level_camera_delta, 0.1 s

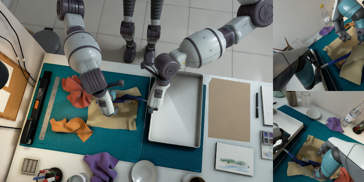R -97 962 243, 22 88 42, -9 45 -89, 52, tips 21 21 153, 30 94 154, 5 94 154. L 90 992 235, 1 100 0, 18 0 98, 0, tips 24 -48 133, 28 -67 136, 9 -55 79. Base. Camera 1038, 1 96 29, 100 -1 0

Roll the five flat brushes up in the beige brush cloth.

R520506509504499497503t500499499i500501500m501501500 L500500500500500500500t501494497i501506497m500500500 B500500500
